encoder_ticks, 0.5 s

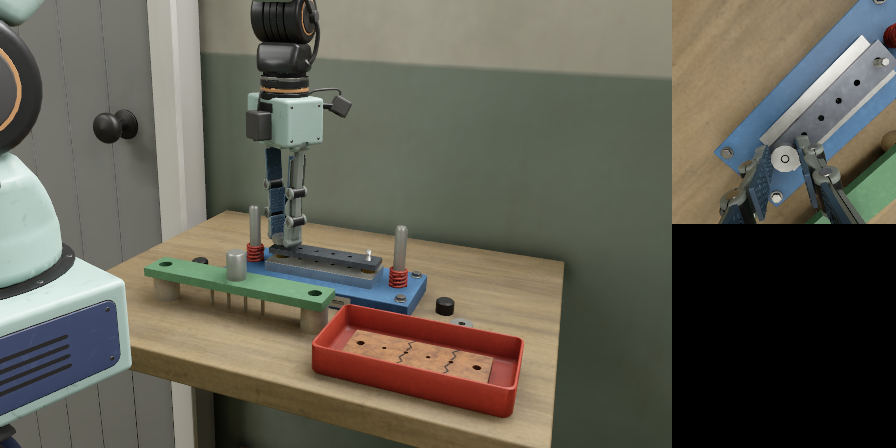R joints 5 26 16 118 -11 38 31, 447 60 81, 0 0 -100, -22 -98 0, 27. Torso joints 382. Base. Camera -134 -499 355, 74 59 -31, 63 -77 3
2107,2340,2228,3390,1917,2477,2398,27,382,0,0,2048

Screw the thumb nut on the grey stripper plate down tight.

1997,2328,2094,3396,2013,2468,2907,0,383,0,0,2048
